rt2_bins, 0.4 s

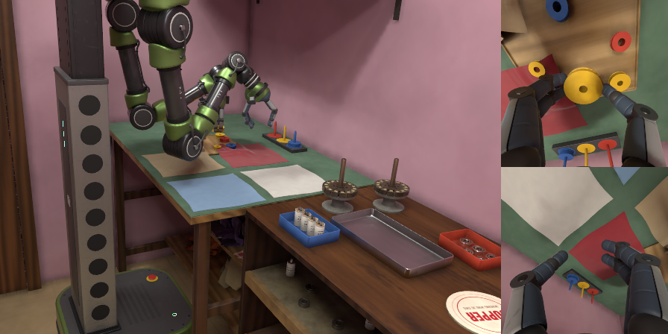R 485 -115 983, 20 2 -98, -77 62 -15, 49, tips 0 -34 145, 12 33 146, -12 33 146. L 476 218 879, 0 0 -100, 42 91 0, 48, tips 0 32 145, 12 -33 146, -12 -32 146. Base. Camera -405 -1582 1445, 47 81 -35, 87 -48 6

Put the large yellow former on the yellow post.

0 128 128 128 128 128 128 154 128 128 128 128 128 128 128 128 128 178 113 142 127 129 83 188 128 128 128 128 128 128 128 128 128 128 128 128
